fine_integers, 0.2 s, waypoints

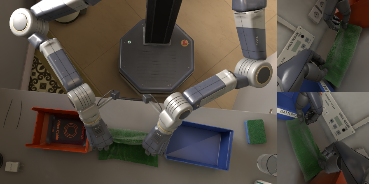R 557 -231 88, 16 -8 -98, 87 49 10, 0, tips 17 42 123, 22 56 126, 4 54 124, -12 50 122, -28 52 109. L 571 -56 86, 16 6 -98, -79 61 -9, 2, tips 16 -40 123, 21 -57 125, 4 -55 125, -13 -51 122, -28 -52 109. Camera 562 -104 1067, -18 -1 -98, -2 100 0
55706,-23111,8769,15016,25572,137,0,1705,4191,12256,2185,5633,12578,402,5386,12408,-1244,5009,12186,-2804,5208,10919,57143,-5647,8564,-13119,26625,-237,162,1648,-3966,12271,2134,-5707,12549,414,-5548,12494,-1268,-5091,12198,-2753,-5205,10907

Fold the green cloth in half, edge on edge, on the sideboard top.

57110,-23304,7629,15093,25533,-122,0,1659,4887,11961,2094,4757,12282,411,5304,12378,-1243,4959,12183,-2794,5192,10918,58615,-5665,7531,-13088,26567,0,0,1614,-4746,11981,2090,-4966,12310,376,-5304,12310,-1269,-5084,12199,-2745,-5201,10907
